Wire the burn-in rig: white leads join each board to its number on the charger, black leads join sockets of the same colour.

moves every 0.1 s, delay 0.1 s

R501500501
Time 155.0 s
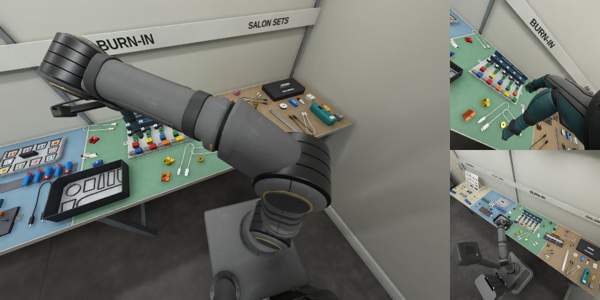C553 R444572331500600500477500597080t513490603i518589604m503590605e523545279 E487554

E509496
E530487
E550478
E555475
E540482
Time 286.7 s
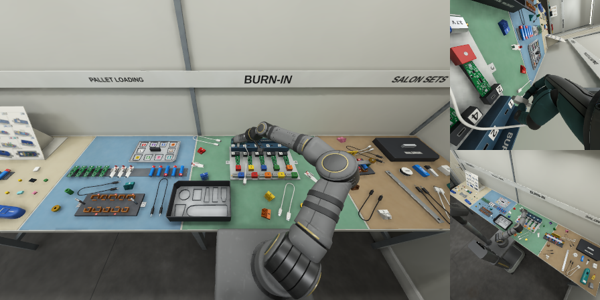C547 R519650401500586550400499501002t515528590i515549592m506537553e577585312 E500548

R499522501
R500516500
R501508500
R501504500
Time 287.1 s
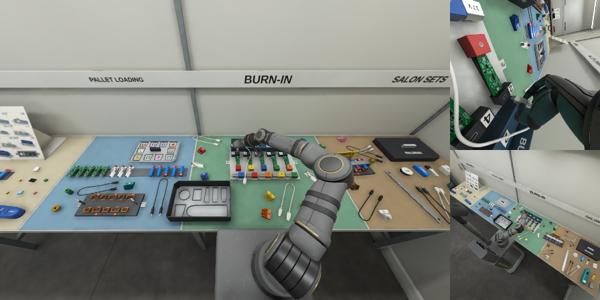C547 R519659402500585553400500500002t515528590i515549592m506537553e578590314 E500548

hold
hold
hold
hold
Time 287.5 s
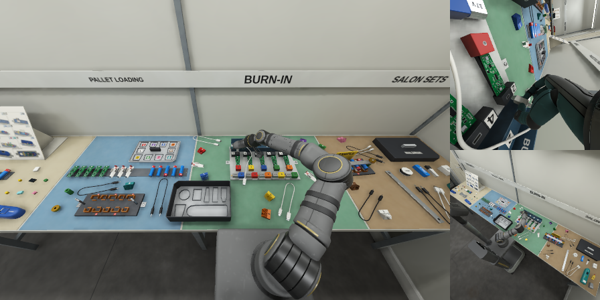C547 R519660402500585553400500500002t515528590i515549592m506537553e578591314 E500548

R500500499506500500500
R500500497512500500500
R500500496516501501500
R500500496517501501500
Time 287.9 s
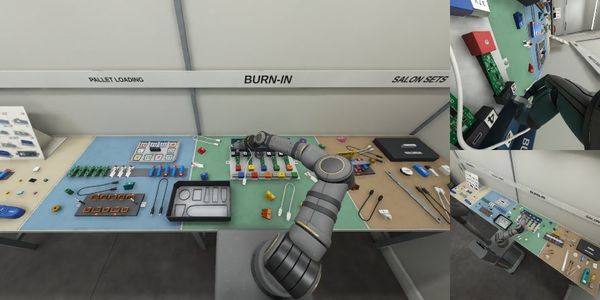C547 R519660402500582558400500500002t515528590i515549592m506537553e579591313 E500548

R500500496517501501500
R500501496517500501500
R501501496517500501500
R501501496516501501500
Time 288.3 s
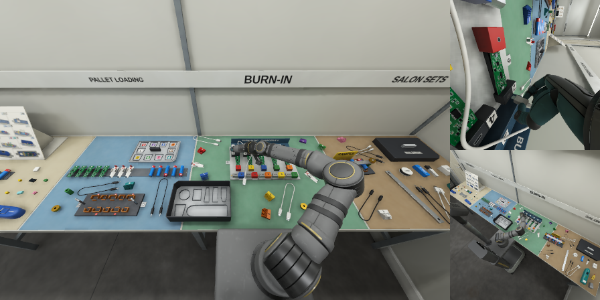C547 R519660401500568573400499501002t515528590i515549592m506537553e585593309 E500548

R500502498511501501500
R500503499
hold
hold
